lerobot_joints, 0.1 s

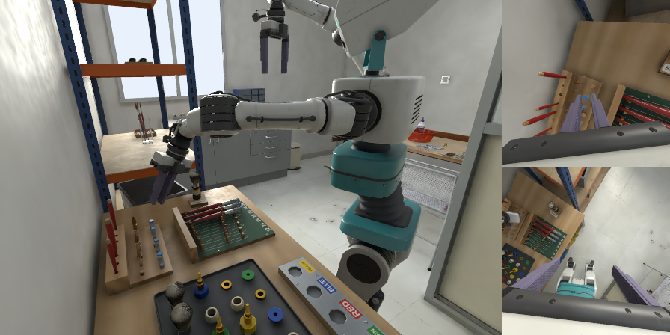R joints 146 -4 -123 44 152 -111 42, 440 -27 1338, 0 0 -100, 0 -100 0, 128. L joints 97 55 -112 82 68 -72 35, 579 475 929, 25 38 -89, 6 -92 -38, 22. Torso joints 397. Base. Camera -148 869 1316, 59 -73 -34, -78 -62 -2
{"right_j1.pos": 146.2, "right_j2.pos": -3.8, "right_j3.pos": -122.8, "right_j4.pos": 43.5, "right_j5.pos": 152.0, "right_j6.pos": -111.1, "right_j7.pos": 42.1, "right_grip.pos": 100, "left_j1.pos": 97.0, "left_j2.pos": 54.7, "left_j3.pos": -112.2, "left_j4.pos": 82.0, "left_j5.pos": 68.0, "left_j6.pos": -72.4, "left_j7.pos": 34.6, "left_grip.pos": 17, "t1.pos": 397.2, "forward.pos": 0.0, "left.pos": 0.0, "turn_left.pos": 0.0}

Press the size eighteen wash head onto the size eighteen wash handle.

{"right_j1.pos": 146.2, "right_j2.pos": -3.8, "right_j3.pos": -122.8, "right_j4.pos": 43.6, "right_j5.pos": 152.0, "right_j6.pos": -111.1, "right_j7.pos": 42.1, "right_grip.pos": 100, "left_j1.pos": 95.7, "left_j2.pos": 55.5, "left_j3.pos": -110.3, "left_j4.pos": 79.0, "left_j5.pos": 68.2, "left_j6.pos": -70.0, "left_j7.pos": 40.3, "left_grip.pos": 17, "t1.pos": 397.2, "forward.pos": 0.0, "left.pos": 0.0, "turn_left.pos": 0.0}
